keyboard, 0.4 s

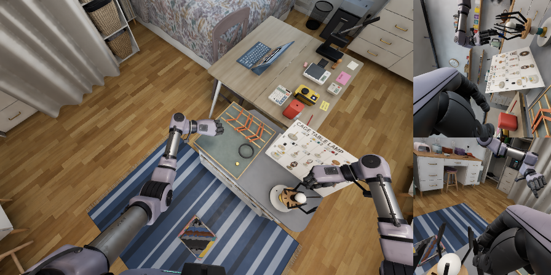R 458 721 46, -14 93 -33, -97 -5 25, 0, tips 14 40 124, 21 54 125, 5 53 126, -12 43 56, -28 40 51. L 69 742 342, 64 61 46, -76 45 47, 8, tips 15 -30 124, 22 -63 125, 5 -43 74, -11 -40 66, -27 -38 59. Base. Head 5 69. Camera 1006, 0 93 36, 100 0 0

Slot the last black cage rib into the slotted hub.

R> f7 L> x1
